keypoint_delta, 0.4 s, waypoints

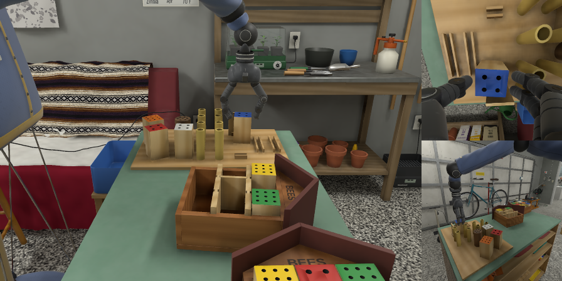R 112 369 1147, 0 100 -1, -99 0 12, 71, tips 0 -47 177, 15 46 178, -15 46 178. Base. Camera 1319, 0 38 92, 100 0 0

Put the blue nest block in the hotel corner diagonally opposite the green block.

R500502500490499500509500498t500505500i500495500m500495500 B500500500
